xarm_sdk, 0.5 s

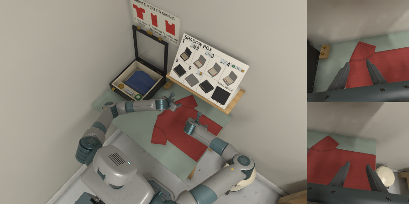R 679 -75 151, 59 -2 -81, -3 -100 1, 55. L 733 172 117, 62 -4 -78, -7 -100 0, 56. Base. Camera 61 -284 1565, 35 36 -87, 61 -79 -9
right.set_servo_cartesian([679.5, -75.0, 150.8, 179.6, -35.9, -1.7])
right.set_gripper_position(368)
left.set_servo_cartesian([733.3, 172.0, 117.3, -179.8, -38.6, -4.0])
left.set_gripper_position(372)
base.move(0.0, 0.0, 0.0)

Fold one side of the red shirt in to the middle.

right.set_servo_cartesian([742.0, -122.9, 90.6, 179.5, -42.1, -1.6])
left.set_servo_cartesian([807.8, 140.5, 73.6, -180.0, -42.7, -2.3])
base.move(0.0, -0.1, 0.0)
